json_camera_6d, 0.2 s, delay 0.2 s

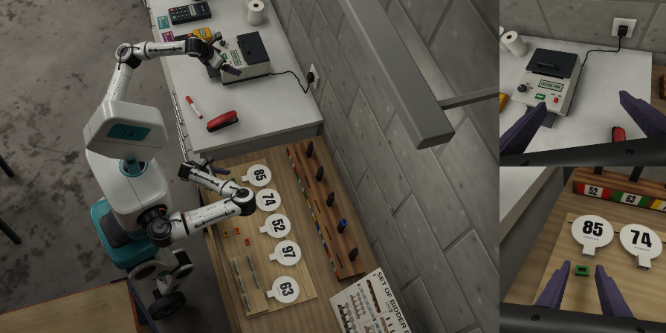R -87 49 2249, 62 11 78, 38 82 -43, 44. L -91 -433 2165, 45 4 89, 63 70 -35, 128. Base. Camera 2058, 4 -48 -88
{"right": {"position": [-0.087, 0.049, 2.249], "rotation": [0.683, -0.562, -0.467, 0.383, 0.820, -0.425], "gripper": 0.044}, "left": {"position": [-0.091, -0.433, 2.165], "rotation": [0.637, -0.715, -0.287, 0.627, 0.697, -0.348], "gripper": 0.128}, "base": [0.000, 0.000, 0.000]}

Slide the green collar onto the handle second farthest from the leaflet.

{"right": {"position": [-0.070, 0.057, 2.276], "rotation": [0.681, -0.567, -0.463, 0.392, 0.817, -0.423], "gripper": 0.044}, "left": {"position": [-0.091, -0.433, 2.165], "rotation": [0.637, -0.715, -0.286, 0.627, 0.697, -0.347], "gripper": 0.128}, "base": [0.000, 0.000, 0.000]}
